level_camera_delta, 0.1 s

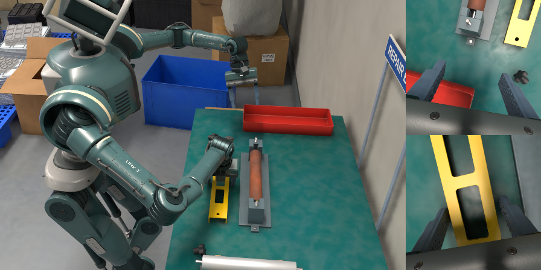R 66 1009 1122, 3 94 33, 100 0 -9, 70. L 157 844 1360, 17 94 -30, -98 20 6, 75. Base. Camera 1827, 0 59 81, 100 0 0

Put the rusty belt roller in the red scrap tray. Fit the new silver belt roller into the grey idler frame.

R500500500500500500508 L500500500 B500500500
